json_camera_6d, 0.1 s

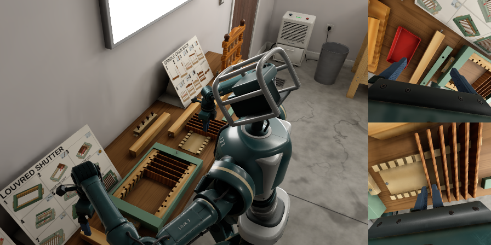R 110 27 1585, -3 78 63, 46 -55 70, 13. L -291 309 1024, -3 78 63, 21 -61 76, 110. Base. Camera 1075, 3 -78 -63
{"right": {"position": [0.110, 0.027, 1.585], "rotation": [-0.886, -0.309, 0.345, 0.462, -0.545, 0.699], "gripper": 0.013}, "left": {"position": [-0.291, 0.309, 1.024], "rotation": [-0.978, -0.153, 0.142, 0.207, -0.612, 0.763], "gripper": 0.110}, "base": [0.000, 0.000, 0.000]}

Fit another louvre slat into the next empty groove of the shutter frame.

{"right": {"position": [0.110, 0.041, 1.596], "rotation": [-0.886, -0.307, 0.346, 0.462, -0.546, 0.699], "gripper": 0.013}, "left": {"position": [-0.291, 0.309, 1.024], "rotation": [-0.978, -0.153, 0.143, 0.207, -0.612, 0.763], "gripper": 0.110}, "base": [0.000, 0.000, 0.000]}
